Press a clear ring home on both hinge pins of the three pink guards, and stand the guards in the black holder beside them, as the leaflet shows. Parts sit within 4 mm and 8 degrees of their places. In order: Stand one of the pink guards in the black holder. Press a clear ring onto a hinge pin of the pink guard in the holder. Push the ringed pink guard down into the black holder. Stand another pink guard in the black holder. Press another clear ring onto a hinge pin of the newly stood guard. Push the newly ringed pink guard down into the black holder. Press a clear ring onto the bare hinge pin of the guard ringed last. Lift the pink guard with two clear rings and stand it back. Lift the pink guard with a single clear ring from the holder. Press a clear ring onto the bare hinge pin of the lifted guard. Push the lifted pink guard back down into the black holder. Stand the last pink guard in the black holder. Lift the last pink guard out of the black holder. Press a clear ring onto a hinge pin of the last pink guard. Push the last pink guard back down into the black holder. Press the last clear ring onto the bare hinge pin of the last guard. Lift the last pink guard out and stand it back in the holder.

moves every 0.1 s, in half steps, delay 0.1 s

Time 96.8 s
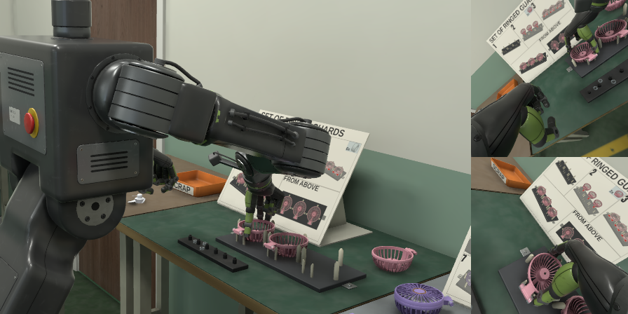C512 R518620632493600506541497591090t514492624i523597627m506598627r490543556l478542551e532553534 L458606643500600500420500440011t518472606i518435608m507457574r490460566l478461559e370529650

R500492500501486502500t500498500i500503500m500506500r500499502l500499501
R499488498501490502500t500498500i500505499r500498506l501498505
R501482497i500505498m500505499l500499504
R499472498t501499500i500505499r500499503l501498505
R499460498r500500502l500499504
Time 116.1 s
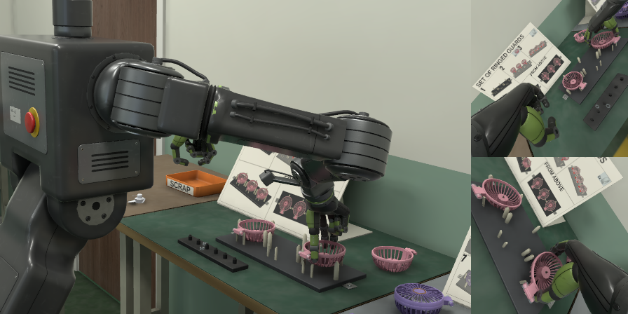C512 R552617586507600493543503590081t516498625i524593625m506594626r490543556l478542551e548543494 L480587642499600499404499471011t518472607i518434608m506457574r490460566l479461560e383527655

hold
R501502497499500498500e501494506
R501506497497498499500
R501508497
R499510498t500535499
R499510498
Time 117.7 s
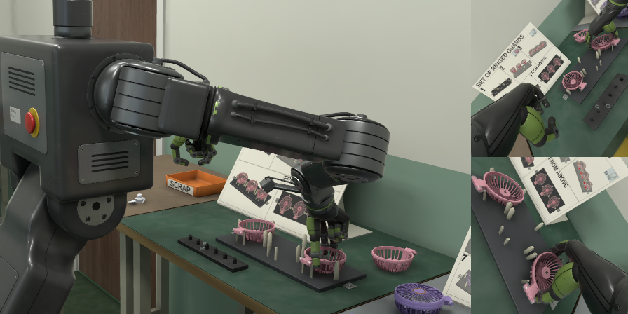C512 R552621586508599492542504591081t514497625i524593625m506594626r490543556l478542551e548544496 L480587642499600499404499471011t518472607i518434608m506457574r490460566l479461560e383527655

Rt503529501i498486501m500486499
Rt501511502i499495501m500494500
Rt500499500i500501500m500501500
R497498499502498499500t500497500i500502500m500503500
R497498499502496499500t500495499i500504500m500505500
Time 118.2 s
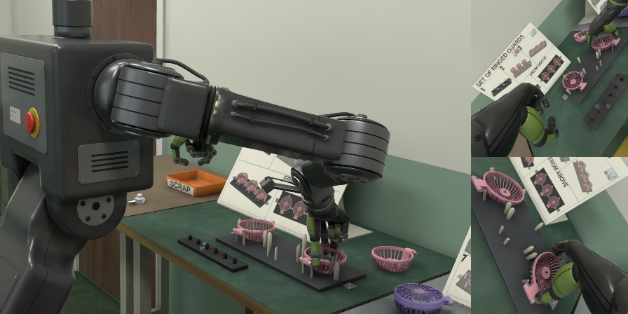C512 R552621586508599492542504591083t514496625i523594625m506595626r490543556l478542551e548544496 L480587642499600499404499471011t518472607i518434608m506457574r490460566l479461560e383527655

R500498500500492500500t501492498i500512498m500511499r500499502l500500502
R503498501500488500500t502492498i500510499r500498506l500499504
R503496501500488500500t501495499m500506499r500498504l501497505
R502494499500488500500t501499500m500501500r500497504l501498505
R499488498502490499500t500501500r500498504l500500503
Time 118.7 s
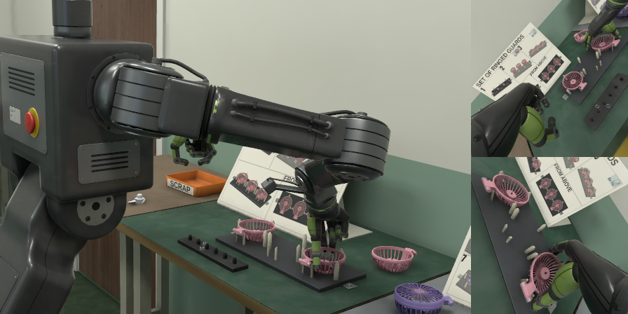C512 R552621587508599493533504594096t515487623i524606624m506607625r490541561l478540555e548543496 L480587642500600499404499471011t518472607i518434608m506457574r490460566l479461560e383527655

R498484496l500500503
R498472496500498500500
R499462498r500501502
R499452498l501500501
R499450498
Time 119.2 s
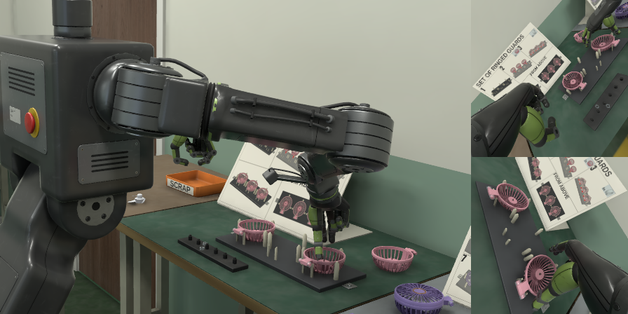C512 R552614587509599494530503595096t515488623i524606624m506606625r490540565l478539559e549540494 L480587642500600499404499471011t518472607i518434608m506457574r490460566l479461560e383527655

R501454497e504472498
R498466496e503476501
R498480496
hold
hold
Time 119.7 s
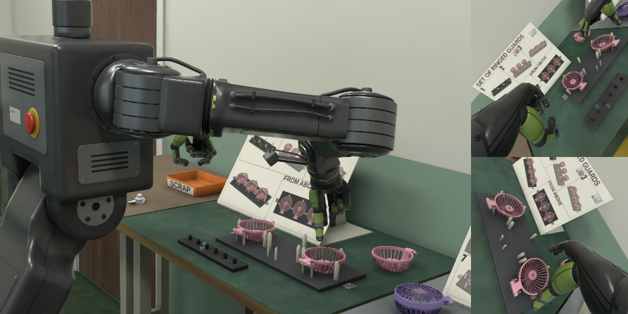C512 R552606587509599494530503595096t515488623i524606624m506606625r490540566l479539560e550534493 L480587642499600499404499471011t518472607i518434608m506457574r490460566l479461560e383527655

hold
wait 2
B499498508
B498495523
B498491541
B497488554
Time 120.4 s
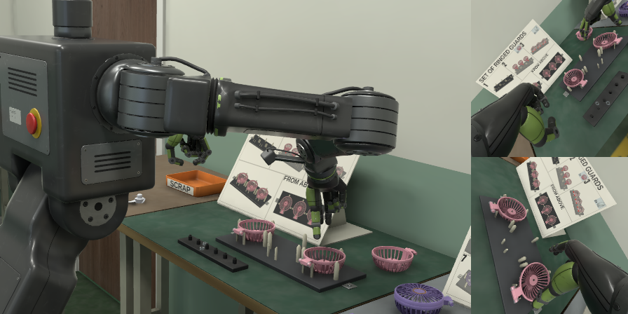C512 R550606591509599494525504597096t515488623i524606624m506606625r490540566l479539560e551534495 L475587643499600499406499467011t518472607i518434608m506457574r490460566l479461560e379527652

R501498497 B496486563
B496485566
B496485564
B497487557
B498491545
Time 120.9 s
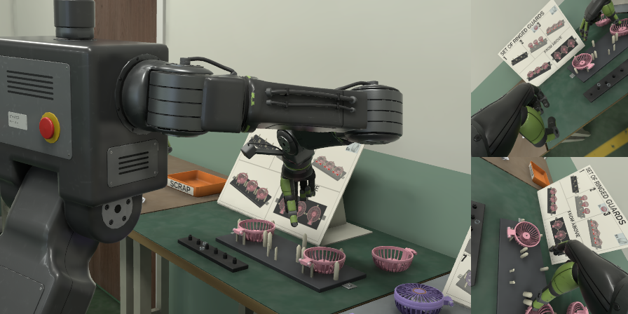C512 R536606610510599496502503600096t515488623i524606624m506606625r490540566l479539560e559534517 L451587643500600499416499446011t518472607i518434608m506457574r490460566l479461560e356527631

B498494528
B499498511
hold
hold
hold
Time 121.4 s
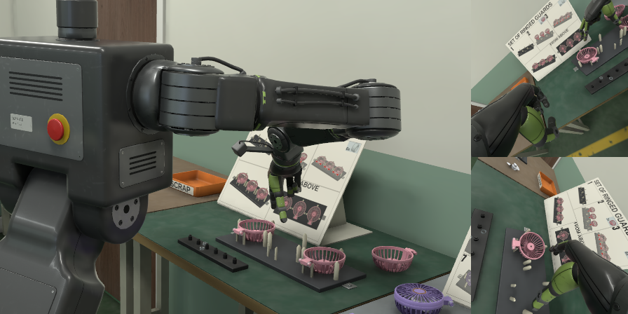C512 R531606615511599497495504600096t515488623i524606624m506606625r490540566l479539560e560534526 L444587642500600499420499440011t518472607i518434608m506457574r490460566l479461560e348527621

hold
R504496495500502500500
R520482491502516499500
R538466486503532501500
R554454482504546503500
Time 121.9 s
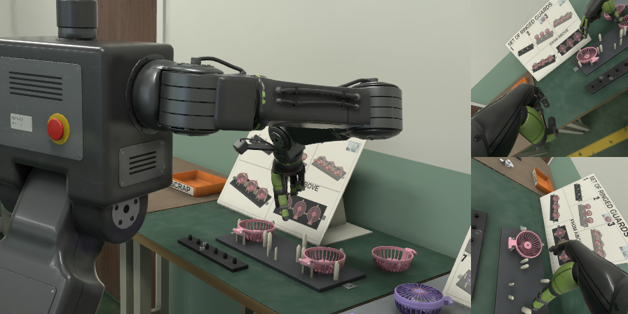C512 R533603614511599497503503600096t515488623i524606624m506606625r490540566l479539560e561533525 L444587642500600499420499440011t518472607i518434608m506457574r490460566l479461560e348527621

R566446478504554503500
R572444477504558500500
R575450475504562500500e507476483
R577464474503564501500
R577478474503564501500
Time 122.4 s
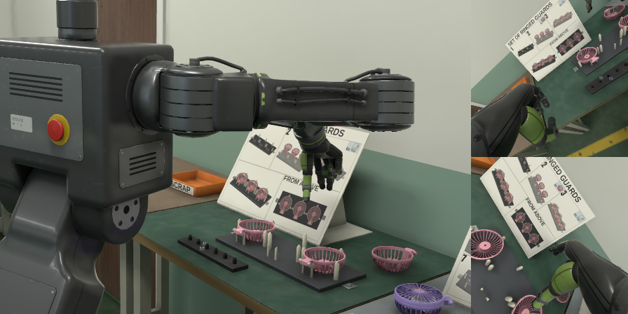C512 R552591609507600496554500584096t515488623i523606624m506606625r490540566l479539560e563529518 L444587642500600499420499440011t518472607i518434608m506457574r490460566l479461560e348527621

R580488475503564501500
R582496474503566501500
R579510473504566500500
R577524474504566500500e494510519
R579538473503564501500
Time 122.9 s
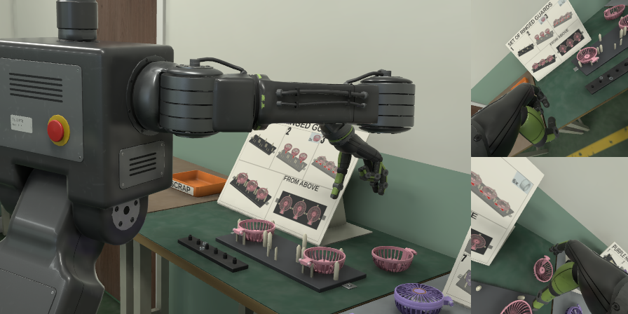C512 R574590602503600497593499538096t515488623i523606624m506606625r490540566l479539560e563530518 L444587642500600499420499440011t518472607i518434608m506457574r490460566l479461560e348527621

R575546475504564500500
R565550476504560500500
R551548481503550501500
R532546487503538501500
R512540493502528499500
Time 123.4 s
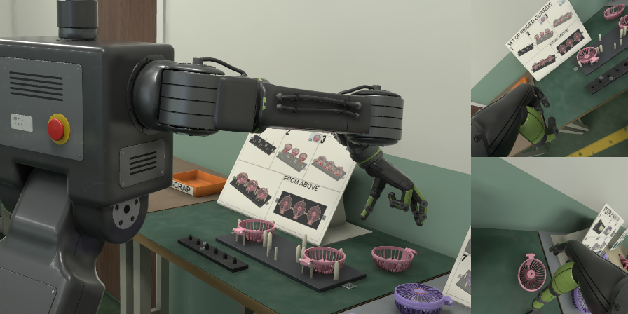C512 R591604597499600499599500485096t515488623i523606624m506606625r490540566l479539560e561536524 L444587642500600499420499440011t518472607i518434608m506457574r490460566l479461560e348527621

R503522496
hold
hold
R499498498500500500500
R499498498
hold
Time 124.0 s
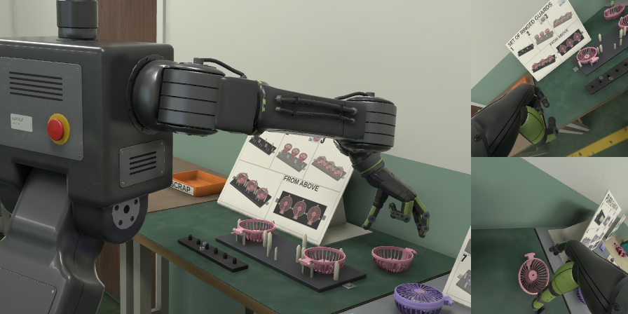C512 R592608597500600500597500476096t515488623i523606624m506606625r490540566l479539560e559540528 L444587642500600499420499440011t518472607i518434608m506457574r490460566l479461560e348527621

hold
hold
R499498498
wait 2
R501520502
R505544504502500499500e488520520
R503554505e485524519
R502552504e485524519
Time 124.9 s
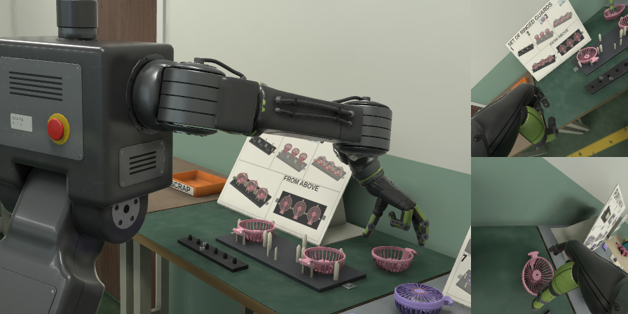C512 R593614598500600500597500476096t515488623i523606624m506606625r490540566l479539560e558542530 L444587642500600499420499440011t518472607i518434608m506457574r490460566l479461560e348527621

R500544500
R499532498
R499516498
hold
R499498498
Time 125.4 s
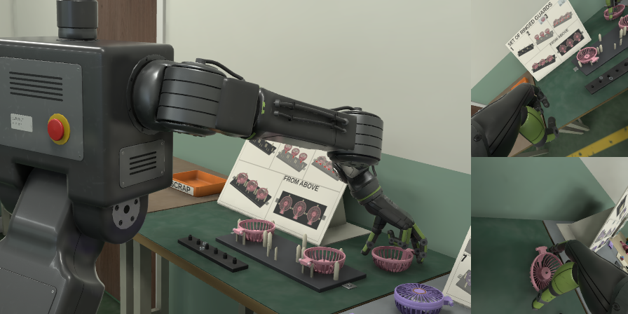C512 R593623598500600500597500476096t515488623i523606624m506606625r490540566l479539560e555547533 L444587642500600499420499440011t518472607i518434608m506457574r490460566l479461560e348527621

hold
Rt500508502i500495501m500495500
hold
Ri500493501m500495500
Ri500494500m500495500
Rt500497500m500495500
Ri500501500m500495500
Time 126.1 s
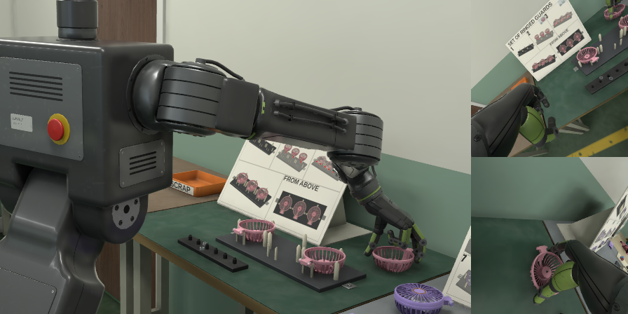C512 R593623598500600500597500476090t515494624i523599625m506601625r490540566l479539560e555547533 L444587642500600499420499440011t518472607i518434608m506457574r490460566l479461560e348527621

Rt500505502i500497501m500498500
Rt500520503i500490501m500492500r500501498l500500498
Rt501535502i499482501m500485499r500500497
Rt501537501i499482501m500481499l500500497
Rt501535500i499480501m500479499r500500497
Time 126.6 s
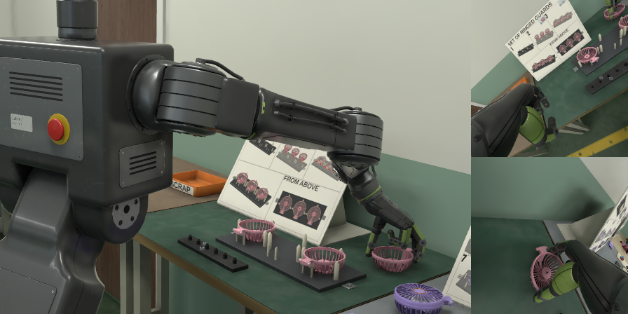C512 R593623598500600500597500476083t515498626i524595626m506597625r490541564l479539558e555547533 L444587642500600499420499440011t518472607i518434608m506457574r490460566l479461560e348527621

Rr500500497l501501498
Rl501501498
Rt501534499m500480498r500500497l501501498
hold
R499492498i498481500r500501497l500500498 L503500496500504500500
R499468498 L521508484500518500500
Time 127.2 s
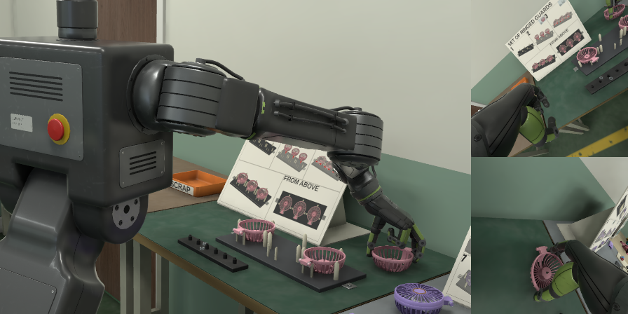C512 R593623598500600500597500476081t515499626i524594626m506596625r490540559l479541554e555547533 L444587642500600499420499440011t518472607i518434608m506457574r490460566l479461560e348527621

R498440496l500500498 L540518469500536500500
R494422494497494504500 L557528458502552499500
R488418491493486508500r499501499l500501498 L567532452501562497500
R469432485487470518500 L572536448499568498500
R452450478482456526500e517466468 L574536448500570500500e585506540
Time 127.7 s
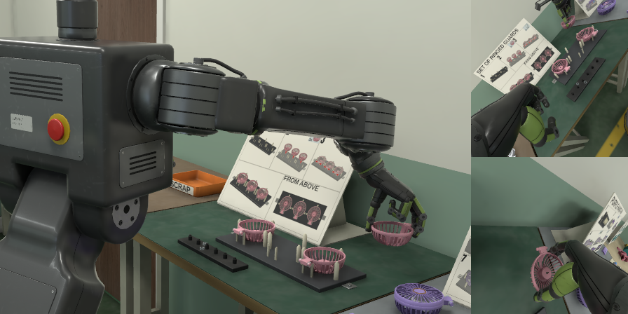C512 R591608597498600498598502481081t515498625i524593626m506595625r490541557l479541552e559540528 L455593634500600499404499473011t518472607i518434608m506457574r490460566l479461560e357529627

R443464474478446530500r500501499e513468470 L576538447502570499500e595510537
R437470472475440534500e510476476 L576536447501570497500
R433474473474438537500e507482483 L573538449501570497500
R432472475476440536500 L573536449501570497500
R431476478477438533500 L567538452501568497500
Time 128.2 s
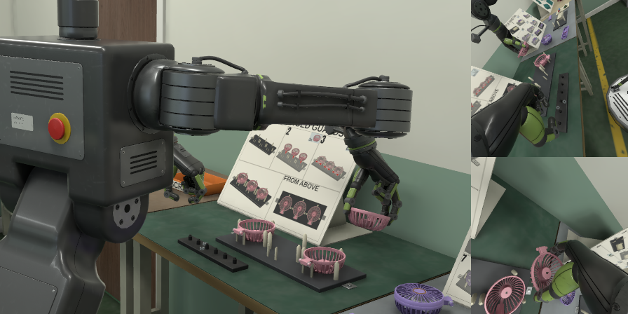C512 R573598589477592468589533531081t515498625i524593626m506595625r490542556l478542551e562532520 L478605619499600500410499544011t518472607i518434608m506457574r490460566l479461560e383533635

R435476481481438533500 L557536458501562497500
R441484488488436532500 L535538472502548499500
R446490497496434530500 L517536486502536499500
R450492504502432529500 L504522495499520498500
R452492508505432529500e497504511
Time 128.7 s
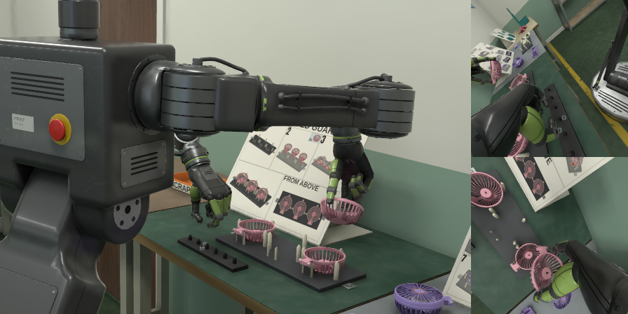C512 R558593586480580444545558568081t515498625i524593626m506595625r490542556l478542551e563531519 L490615611500600500439500579011t518472607i518434608m506457574r490460566l479461560e405545634

R452492508506432528500 L496498500502500499500
R454494507506432528500
R454496507506432528500
R457496509508432527500
R463500515516434525500
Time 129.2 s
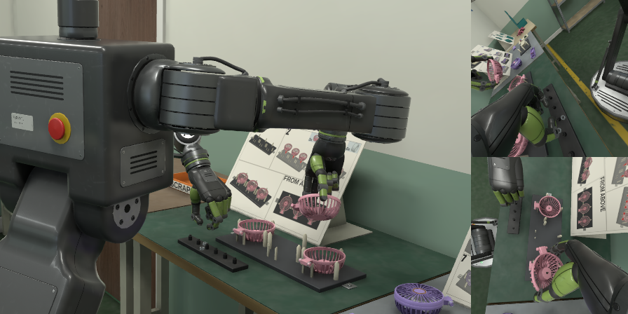C512 R546592588497581441480557579081t515498625i524593626m506595625r490542556l478542551e562534522 L489616611500600500440500580011t518472607i518434608m506457574r490460566l479461560e405546633

R469504523521434523500
R477508528528436522500e491518521
R479510532530436522500e490518519
R480512531532436521500
R483512532532436521500t502534500i497482501m500481499r500501500
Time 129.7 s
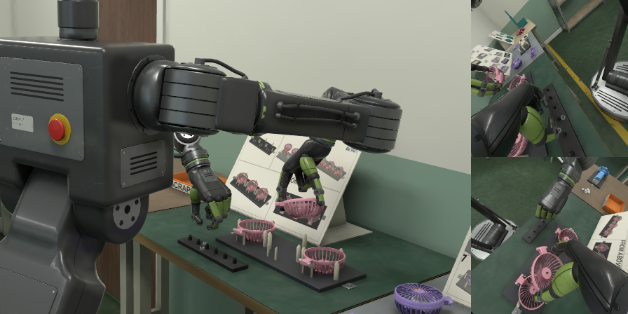C512 R540595595508591460430534563081t515498625i524593626m506595625r490542556l478542551e560539526 L489616611500600500440500580011t518472607i518434608m506457574r490460566l479461560e405546633

R483512532532438521500
R483514532531440520500
R486518528528446519500
R488524525524458514500
R491532514516482509500
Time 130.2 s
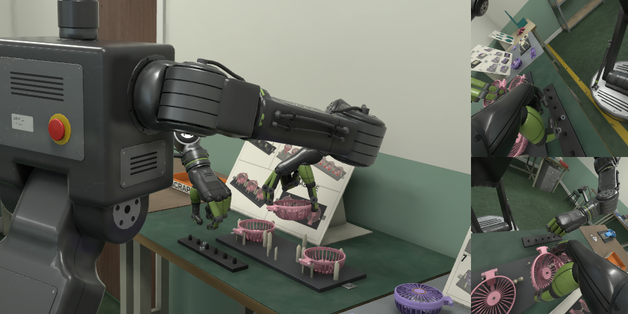C512 R536599605503600492402505520081t516498625i523594626m506595625r490543556l478542551e555546533 L489616611500600500440500580011t518472607i518434608m506457574r490460566l479461560e405546633

R494536506509502504500
R500522500
R499506498
hold
Rt500534500
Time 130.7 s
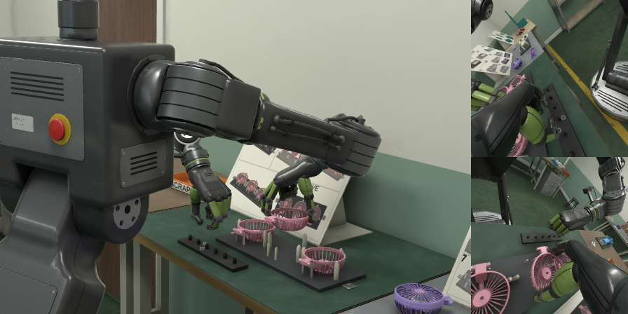C512 R535606608499600500401499514081t516498625i523594626m506595626r490543556l478542551e553551534 L489616611500600500440500580011t518472607i518434608m506457574r490460566l479461560e405546633

hold
hold
hold
L498498501
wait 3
R498522492504502498500e502504495
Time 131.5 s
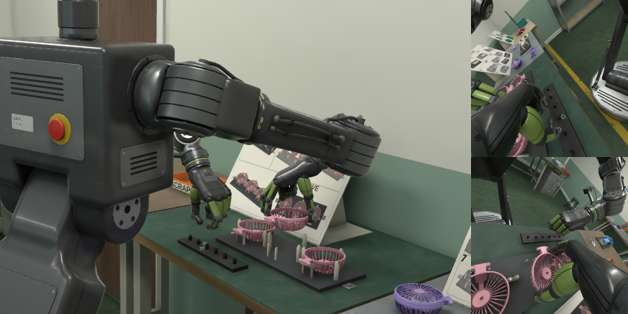C512 R535606608500600500401500514081t516498625i523594626m506595626r490543556l478542551e553551534 L489616611500600500440500580011t518472607i518434608m506457574r490460566l479461560e405546633

R498544488506502499500t499533500i499481501
R499548489
R500540496502500499500
R499522498
hold
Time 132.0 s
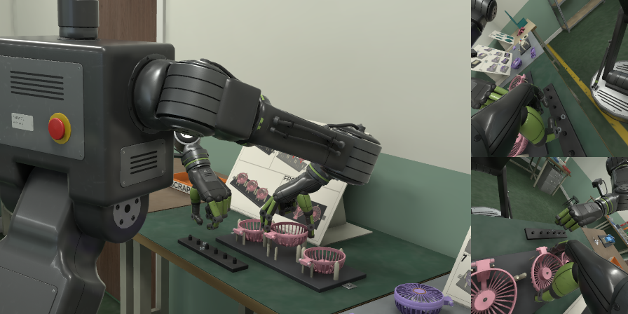C512 R535616606500600503401500515081t514498625i524593626m506595626r490543556l478542551e552554532 L489616611500600500440500580011t518472607i518434608m506457574r490460566l479461560e405546633

hold
hold
hold
R497498499
R497502499498502501500
R497506499498504501500t502533500
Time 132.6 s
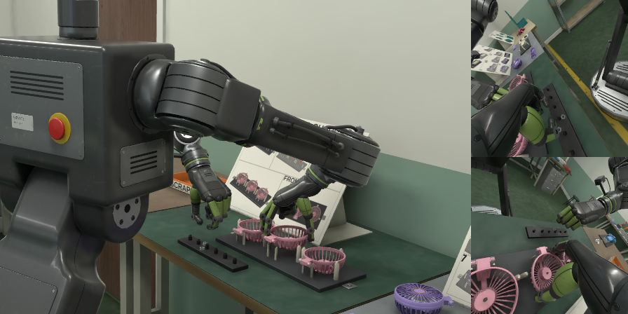C512 R535617607501600503401500515081t514498625i524593626m506595626r490543556l478542551e552555532 L489616611500600500440500580011t518472607i518434608m506457574r490460566l479461560e405546633

R497508499
R499510498
R499510498
R499508498
R497508499500500500500
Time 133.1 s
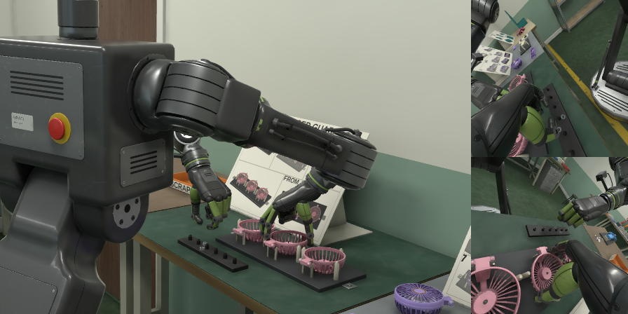C512 R535620607500600502401500517081t515498625i524593626m506595626r490543556l478542551e551556533 L489616611500600500440500580011t518472607i518434608m506457574r490460566l479461560e405546633

R499508498
R499508498
R499508498
R499498498
hold
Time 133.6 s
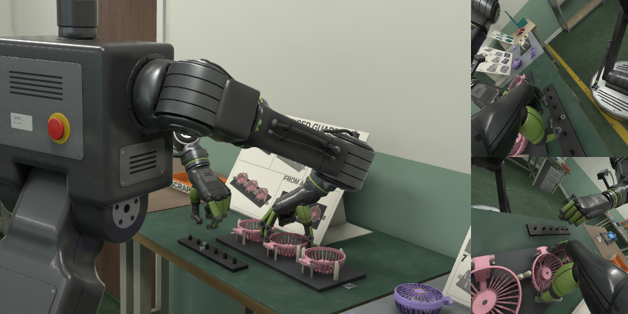C512 R535621607500600502401499517081t515498625i524593626m506595626r490543556l478542551e551557533 L489616611500600500440500580011t518472607i518434608m506457574r490460566l479461560e405546633

R499498498
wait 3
Rt501520502i498489501m500489500
Rt500503500i500498500m500498500
R497498499500498500500t500498500i500502500m500502500
R497498499500496500500t500497500i500504500m500504500
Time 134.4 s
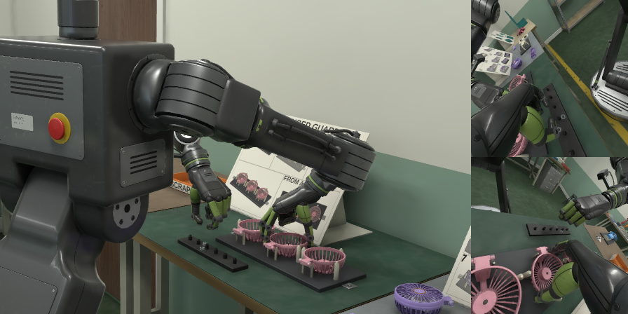C512 R535621607500600502401500517083t515497625i524594626m506595626r490543556l478542551e551557533 L489616611500600500440500580011t518472607i518434608m506457574r490460566l479461560e405546633

R495496498500492500500t500495499i500508500m500510500r500499501l500499501
R495496498500488500500t500495499i500508499m500510500r500500503l501497503
R496496500500488500500t500495499i500507499m500507500r500499504l500498505
R497494499500490500500m500502500r500499503
R497488499500492500500r500498506
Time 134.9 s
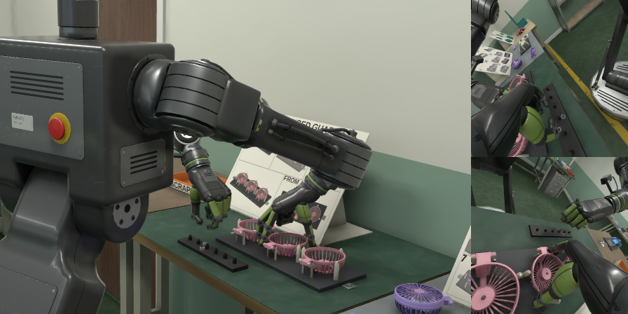C512 R535621607500600502400499509096t515490624i524604625m506607626r490543559l479539554e549557535 L489616611500600500440500580011t518472607i518434608m506457574r490460566l479461560e405546633

R498482496l500501503
R498472496i500502499r500499505
R499460498l501500502
R497450499l501500501
R499448498l500500501
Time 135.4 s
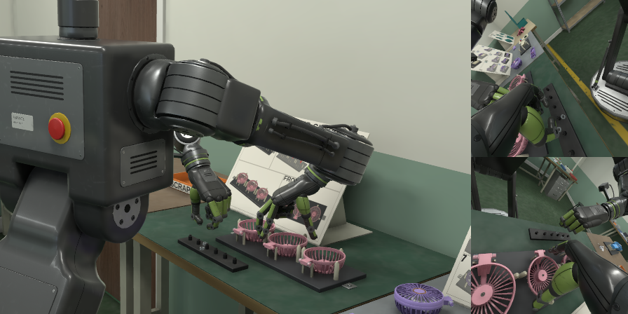C512 R534615607499600502400499505096t515488623i524602625m506607626r490540566l478540558e550554535 L489616611500600500440500580011t518472607i518434608m506457574r490460566l479461560e405546633

R499458498l500500501
R497468499
R496482497
Rl500499501
R499496498
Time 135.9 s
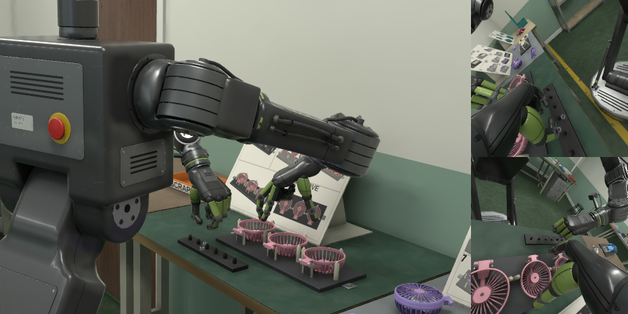C512 R534606607499600502400499505096t515488623i523601626m506607626r490540566l478540559e552551534 L489616611500600500440500580011t518472607i518434608m506457574r490460566l479461560e405546633

hold
R499498498500502500500
R497496499500516500500
R499494498500534500500e516496471
R501492497500550500500
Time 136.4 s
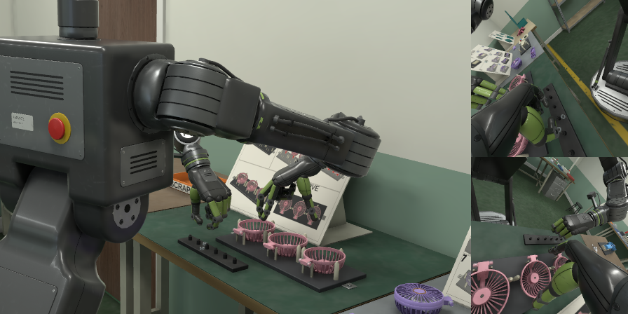C512 R534606607499600501401499510096t515488623i523601626m506607626r490540566l478539560e553551533 L489616611500600500440500580011t518472607i518434608m506457574r490460566l479461560e405546633

R501490497500560500500
R499490498500564500500
R498488501500566500500
R498490501500568500500
R499490498500568500500e517484459
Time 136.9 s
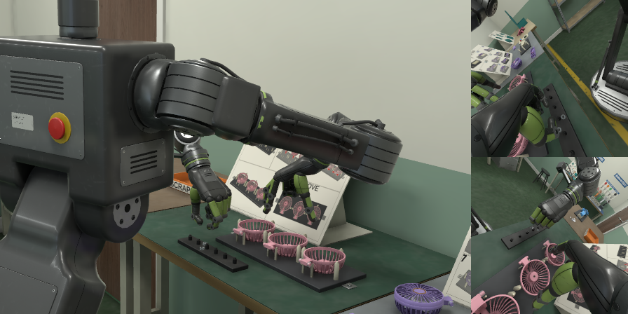C512 R535604607500600501420500560096t515488623i523601626m506607626r490540566l478539560e559550519 L489616611500600500440500580011t518472607i518434608m506457574r490460566l479461560e405546633

R499490498500568500500
R500490500500568500500
R498490501500568500500
R498488501500568500500
R500488500500568500500
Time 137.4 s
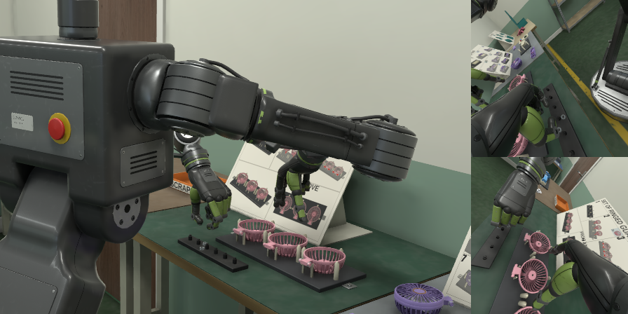C512 R535602607500600500471500596096t515488623i523601626m506607626r490540566l478539560e562547511 L489616611500600500440500580011t518472607i518434608m506457574r490460566l479461560e405546633

R500490500500566500500
R498498501502562499500
R500508500502556499500
R500522500500542500500
R497528499500528500500
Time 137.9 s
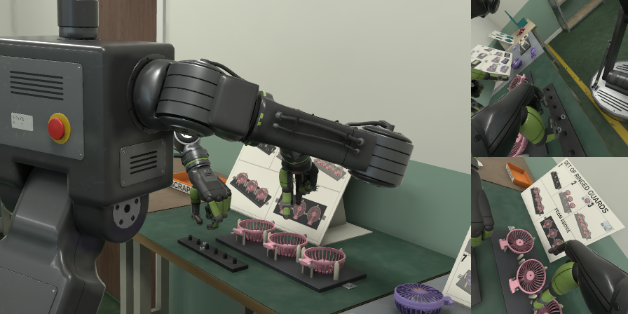C512 R536601607500600501524499597096t515488623i523601626m506607626r490540566l478539560e561550513 L489616611500600500440500580011t518472607i518434608m506457574r490460566l479461560e405546633

R497520499499516498500
hold
R499498498500500500500
hold
hold
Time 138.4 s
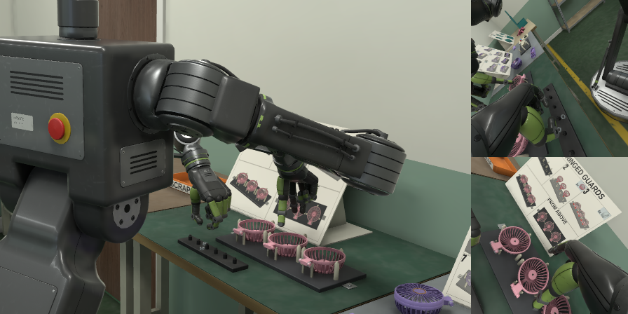C512 R536605608500600500542500591096t515488623i523602626m506607626r490540566l478539560e559554515 L489616611500600500440500580011t518472607i518434608m506457574r490460566l479461560e405546633

R494522501500498500500 L494516497
R491544505500496500500 L491534496500498500500
R491554505500496500500e490518507 L491544496
R493550504500496500500 L495540496
R496542500 L495534496
